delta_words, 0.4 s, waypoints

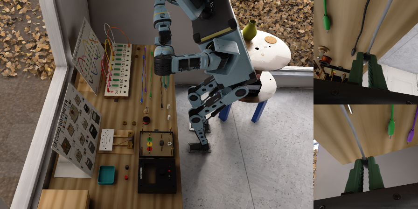R 94 1343 1786, -5 82 57, -100 -6 0, 10. L 116 1344 1388, 1 82 -58, 99 5 10, 10. Base. Camera 1420, 3 74 67, 100 -4 0

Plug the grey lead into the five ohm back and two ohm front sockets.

R left 76 up 38 near 45 tipnear 19 cw 16 tipleft 15 close 10 L left 66 up 43 away 12 tipaway 18 ccw 15 tipleft 16 close 10 B500500500
